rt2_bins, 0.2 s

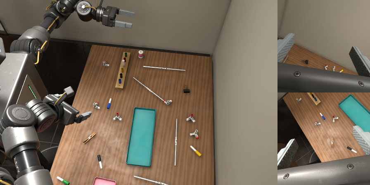R 319 -8 1215, 24 62 -75, 87 -48 -13, 110. L 491 449 1223, 99 -8 -12, -4 -96 29, 110. Base. Camera 571 -494 2022, -3 57 -82, 100 5 0

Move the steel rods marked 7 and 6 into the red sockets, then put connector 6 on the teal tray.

0 128 128 128 128 128 128 0 127 128 128 128 128 128 0 162 129 138
